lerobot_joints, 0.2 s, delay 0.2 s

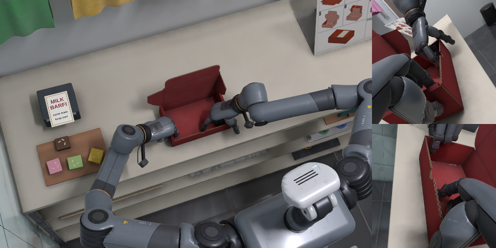R joints 59 62 -80 121 70 -43 25, 456 -43 20, -25 2 -97, 58 80 -14, 71, tips 17 -12 122, 29 107 123, 6 44 75, -13 40 66. L joints 61 74 -94 97 -17 38 73, 494 129 44, 3 -31 -95, -9 95 -31, 0, tips 15 -34 122, 24 -53 124, 6 -45 63, -14 -42 57. Torso joints 669. Base. Camera -21 435 1779, 29 -20 -94, -42 -91 6
{"right_j1.pos": 59.2, "right_j2.pos": 62.0, "right_j3.pos": -80.0, "right_j4.pos": 121.5, "right_j5.pos": 69.8, "right_j6.pos": -43.0, "right_j7.pos": 25.0, "right_grip.pos": 74, "right_thumb_x.pos": 17.4, "right_thumb_y.pos": -12.5, "right_thumb_z.pos": 121.6, "right_index_x.pos": 29.1, "right_index_y.pos": 106.5, "right_index_z.pos": 123.0, "right_middle_x.pos": 5.6, "right_middle_y.pos": 44.1, "right_middle_z.pos": 75.0, "right_ring_x.pos": -13.1, "right_ring_y.pos": 39.9, "right_ring_z.pos": 66.3, "left_j1.pos": 61.1, "left_j2.pos": 74.3, "left_j3.pos": -94.0, "left_j4.pos": 97.4, "left_j5.pos": -17.5, "left_j6.pos": 37.8, "left_j7.pos": 73.2, "left_grip.pos": 0, "left_thumb_x.pos": 15.4, "left_thumb_y.pos": -34.3, "left_thumb_z.pos": 122.1, "left_index_x.pos": 24.0, "left_index_y.pos": -52.6, "left_index_z.pos": 123.5, "left_middle_x.pos": 5.6, "left_middle_y.pos": -45.0, "left_middle_z.pos": 63.5, "left_ring_x.pos": -13.5, "left_ring_y.pos": -42.4, "left_ring_z.pos": 56.8, "t1.pos": 669.0, "forward.pos": 0.0, "left.pos": 0.0, "turn_left.pos": 0.0}

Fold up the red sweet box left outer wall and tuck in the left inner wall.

{"right_j1.pos": 60.4, "right_j2.pos": 58.8, "right_j3.pos": -82.1, "right_j4.pos": 118.0, "right_j5.pos": 71.8, "right_j6.pos": -47.6, "right_j7.pos": 24.9, "right_grip.pos": 59, "right_thumb_x.pos": 17.5, "right_thumb_y.pos": -12.5, "right_thumb_z.pos": 121.6, "right_index_x.pos": 27.5, "right_index_y.pos": 90.3, "right_index_z.pos": 126.6, "right_middle_x.pos": 5.6, "right_middle_y.pos": 44.0, "right_middle_z.pos": 74.2, "right_ring_x.pos": -13.0, "right_ring_y.pos": 40.3, "right_ring_z.pos": 66.9, "left_j1.pos": 61.1, "left_j2.pos": 72.3, "left_j3.pos": -94.7, "left_j4.pos": 95.2, "left_j5.pos": -17.9, "left_j6.pos": 37.7, "left_j7.pos": 73.3, "left_grip.pos": 0, "left_thumb_x.pos": 19.6, "left_thumb_y.pos": -56.7, "left_thumb_z.pos": 113.6, "left_index_x.pos": 22.0, "left_index_y.pos": -31.3, "left_index_z.pos": 112.1, "left_middle_x.pos": 5.6, "left_middle_y.pos": -44.9, "left_middle_z.pos": 64.1, "left_ring_x.pos": -13.5, "left_ring_y.pos": -42.5, "left_ring_z.pos": 56.7, "t1.pos": 667.6, "forward.pos": 0.0, "left.pos": 0.0, "turn_left.pos": 0.1}
